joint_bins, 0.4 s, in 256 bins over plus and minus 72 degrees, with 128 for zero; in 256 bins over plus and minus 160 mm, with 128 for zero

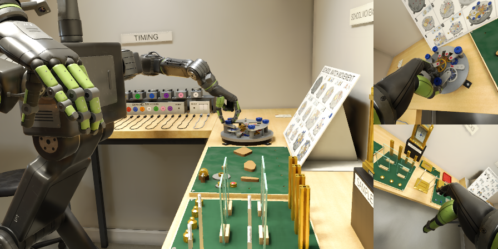R joints -17 79 59 116 86 -97 16, 348 -457 254, 0 0 -100, 100 0 0, 96, tips 15 -12 123, 21 106 124, 4 106 125, -13 107 122, -28 104 102. L joints 101 103 -107 132 50 -70 67, 352 443 67, 0 -1 -100, -87 -50 0, 24, tips 15 -28 124, 24 -67 125, 7 -67 125, -10 -40 66, -22 -39 60. Torso joints 430. Base. Camera 684 -835 344, -36 91 -21, 93 35 -5

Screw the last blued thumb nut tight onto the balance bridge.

128 128 128 128 128 128 128 255 128 128 128 128 128 128 128 128 128 128 128 128 128 128 128 123 98 131 121 136 75 212 63 128 128 128 128 128 128 128 128 128 128 128 128 128 128 128 128 128 128 128
